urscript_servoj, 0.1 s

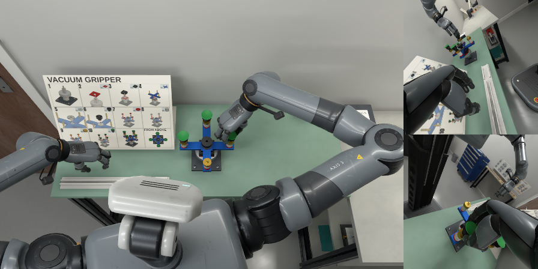R joints 39 98 -47 124 131 -65 -80, 398 -262 182, 0 1 -100, -26 96 1, 23, tips 16 27 123, 25 67 125, 6 66 124, -13 41 60. L joints 73 94 -89 133 116 -38 -48, 415 185 152, -1 0 -100, -9 100 0, 36, tips 17 -20 124, 26 -72 124, 6 -73 124, -13 -41 67. Torso joints 747. Camera -40 -46 1141, 43 -12 -89, -25 -97 0
servoj([0.6802, 1.7124, -0.8229, 2.1709, 2.2892, -1.1276, -1.3890]) # right
rq_move(193) # right
set_thumb([0.016, 0.027, 0.123]) # right
set_index([0.025, 0.067, 0.125]) # right
set_middle([0.006, 0.066, 0.124]) # right
set_ring([-0.013, 0.041, 0.060]) # right
servoj([1.2693, 1.6334, -1.5470, 2.3203, 2.0256, -0.6654, -0.8454]) # left
rq_move(161) # left
set_thumb([0.017, -0.020, 0.124]) # left
set_index([0.026, -0.072, 0.124]) # left
set_middle([0.006, -0.073, 0.124]) # left
set_ring([-0.013, -0.041, 0.067]) # left
set_torso([0.747])

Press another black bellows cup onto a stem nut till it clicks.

servoj([0.6766, 1.7070, -0.8266, 2.1692, 2.2816, -1.1235, -1.3900]) # right
rq_move(236) # right
set_thumb([0.019, 0.050, 0.116]) # right
set_index([0.024, 0.054, 0.122]) # right
set_middle([0.006, 0.056, 0.120]) # right
set_ring([-0.013, 0.041, 0.061]) # right
set_ring([-0.013, -0.041, 0.066]) # left
